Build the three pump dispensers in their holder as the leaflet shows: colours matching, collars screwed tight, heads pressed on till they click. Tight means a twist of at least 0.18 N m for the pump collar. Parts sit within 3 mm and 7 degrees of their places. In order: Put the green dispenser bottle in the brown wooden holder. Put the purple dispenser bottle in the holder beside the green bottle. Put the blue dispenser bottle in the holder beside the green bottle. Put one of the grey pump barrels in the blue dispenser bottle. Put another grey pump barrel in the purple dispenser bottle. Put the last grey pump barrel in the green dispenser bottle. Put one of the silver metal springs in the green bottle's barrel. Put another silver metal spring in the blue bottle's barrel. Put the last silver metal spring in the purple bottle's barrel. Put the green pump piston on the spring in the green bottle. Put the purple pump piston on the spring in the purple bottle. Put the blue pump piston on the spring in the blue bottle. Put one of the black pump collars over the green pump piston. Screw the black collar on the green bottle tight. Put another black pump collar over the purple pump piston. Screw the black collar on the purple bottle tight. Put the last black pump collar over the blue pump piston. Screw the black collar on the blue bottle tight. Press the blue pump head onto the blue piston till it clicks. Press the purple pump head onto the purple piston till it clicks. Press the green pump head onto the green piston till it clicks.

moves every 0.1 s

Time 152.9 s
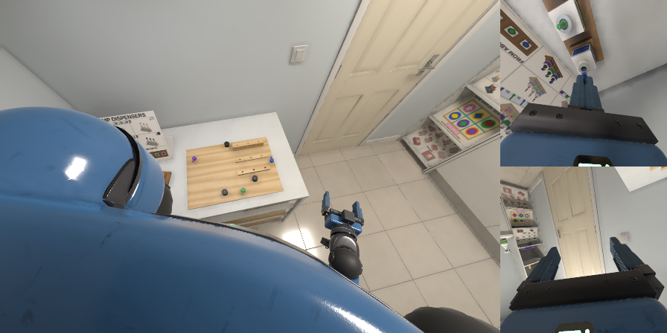C561 R584649298535534587407500537094e535634172 L325685353485598509445500417005e401623303

L500504500
L500509500
L500511500
L500510500
L501507500
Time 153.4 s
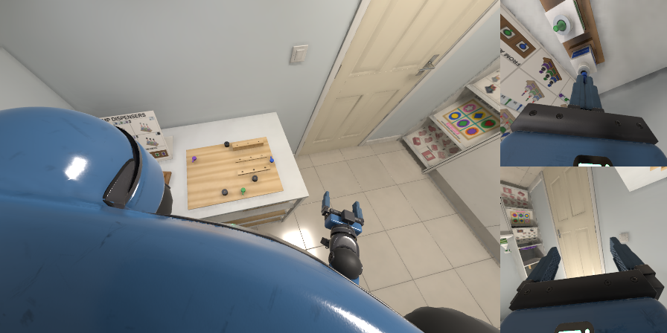C561 R584649298535534587407500537094e535634172 L325689353485598509445500417005e400622303

L501504500
hold
L500501500
hold
hold
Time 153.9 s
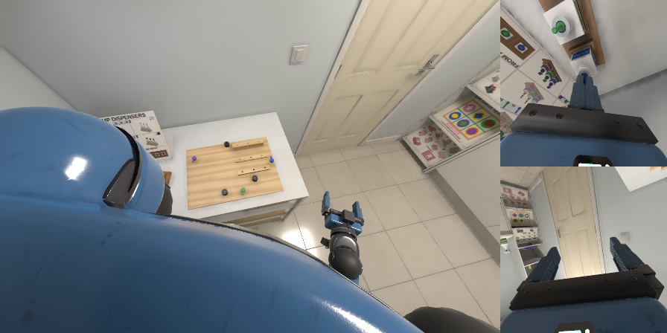C561 R584649298535534587407500537094e535634172 L325690353485598509445500417005e400622304

hold
L500502500
L500504500500500500515
hold
hold
hold
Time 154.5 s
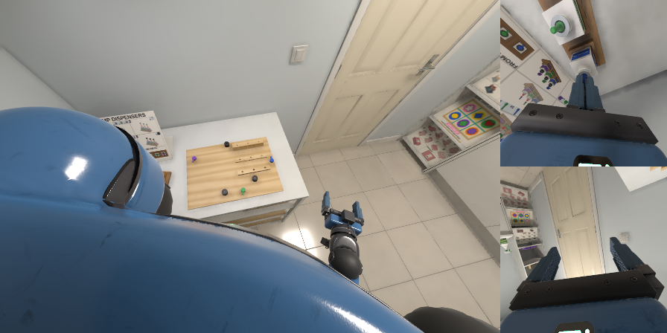C561 R584649298535534587407500537094e535634172 L325691353485598509445500417014e400622304

hold
hold
L500498500
L500487500
L501474500
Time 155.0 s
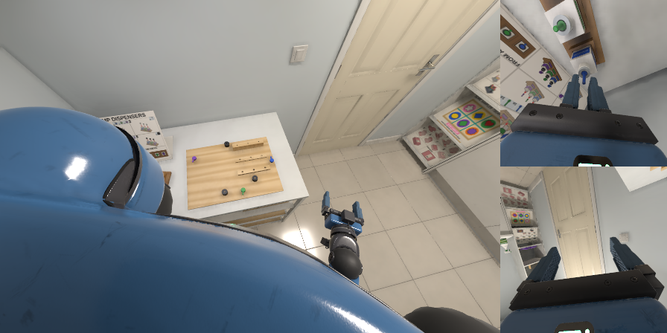C561 R584649298535534587407500537094e535634172 L325687353485598509445500417020e400622303

L504463499
L510460498500501500505
L527474496499505499500
L545493494498510498510
L553507493498512498500
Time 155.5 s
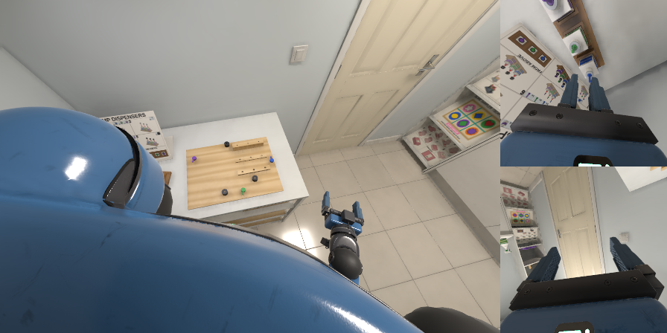C561 R584649298535534587407500537094e535634172 L340675351487599509437499422029e409631300

L554512492498512498510
L554514492498512498500
L554515492499512498505
L554515491499512498500
L554514491498512498505
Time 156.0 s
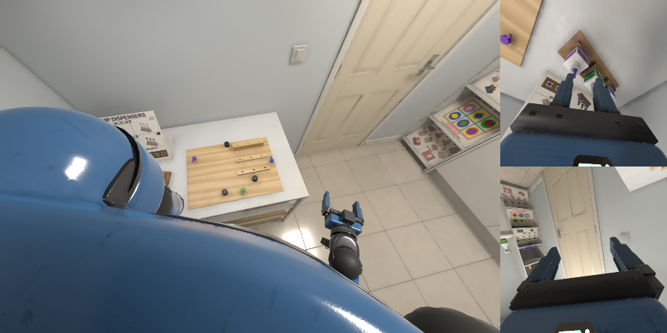C561 R584649298535534587407500537094e535634172 L369682346492599509421499439044e429644290

L554514492498511498500
L554515492498511498503
L553514492499512498500
L553513492499512498500
L553513491498511499500
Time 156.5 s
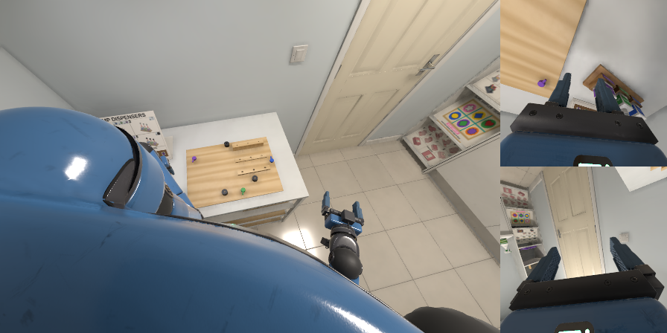C561 R584649298535534587407500537094e535634172 L396689342496600508410500455047e447650277

L553514491498511499500
L553514492498512499500
L553514492498512499500
L553513491498511499500
L553513491498511499500
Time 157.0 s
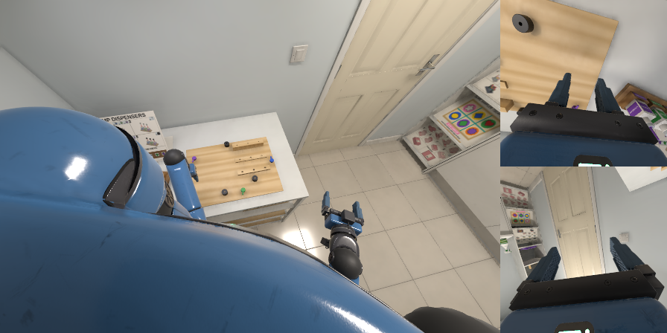C561 R584649298535534587407500537094e535634172 L428697337498600504402498478047e457651262

L553514492498511499500
L553514492499512499500
L552513492499512498500
L551514492498511498500
L547519493498510499500
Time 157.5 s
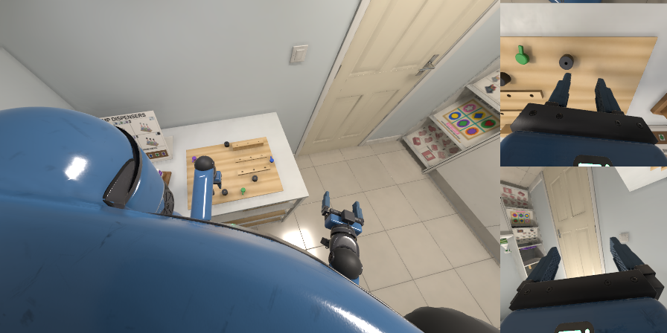C561 R584649298535534587407500537094e535634172 L456705332499600501400499500047e456650252

L539523494499508499500
L523522497
L508520500500501499500
L501514501
L500508501
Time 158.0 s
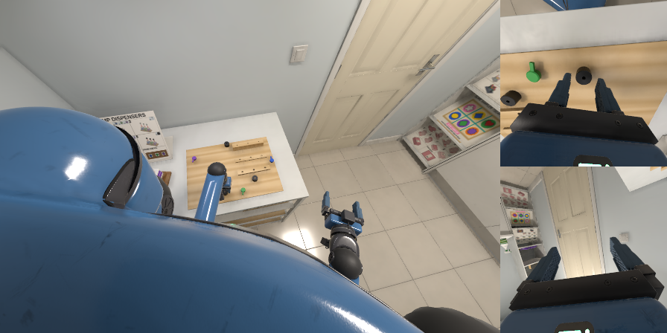C561 R584649298535534587407500537094e535634172 L465715331499600500400499505047e454650252

L500504501
L500502500
L500501500
hold
hold
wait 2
